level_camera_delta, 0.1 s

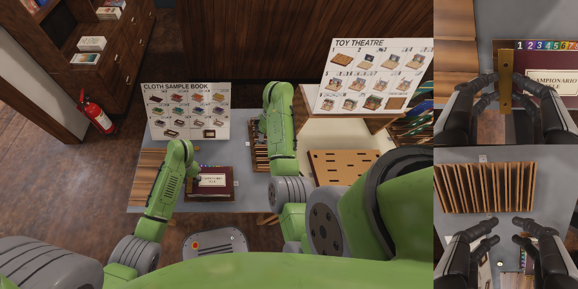R 194 671 423, 0 100 0, 1 0 -100, 22, tips 19 -19 146, 18 19 146, -18 19 146, -18 -19 146. L -119 771 274, 0 100 1, 100 0 -1, 18, tips 18 16 146, 18 -18 146, -18 -18 146, -18 17 146. Base. Head -10 60. Camera 1649, 0 87 50, 100 0 0

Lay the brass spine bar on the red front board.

R500500500500500500499t500501500i500500500m500500500r500500500 L501507499500500500486t500486494i500521491m500520492r500482492 B500500500
